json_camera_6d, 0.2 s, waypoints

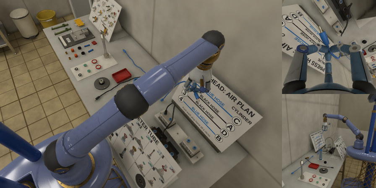R 228 -19 785, 0 59 81, -80 -49 35, 5, tips 0 -10 132, 10 6 133, -10 3 132. Base. Camera 982, 0 -59 -81
{"arm": {"position": [0.228, -0.019, 0.785], "rotation": [-0.603, 0.644, -0.471, -0.798, -0.489, 0.352], "gripper": 0.005, "thumb": [0.000, -0.010, 0.132], "index": [0.010, 0.006, 0.133], "middle": [-0.010, 0.003, 0.132]}, "base": [0.000, 0.000, 0.000]}

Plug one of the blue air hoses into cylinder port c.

{"arm": {"position": [0.229, -0.018, 0.784], "rotation": [-0.603, 0.644, -0.470, -0.798, -0.490, 0.351], "gripper": 0.000, "thumb": [0.000, -0.008, 0.131], "index": [0.005, 0.003, 0.130], "middle": [-0.007, 0.003, 0.130]}, "base": [0.000, -0.003, 0.000]}
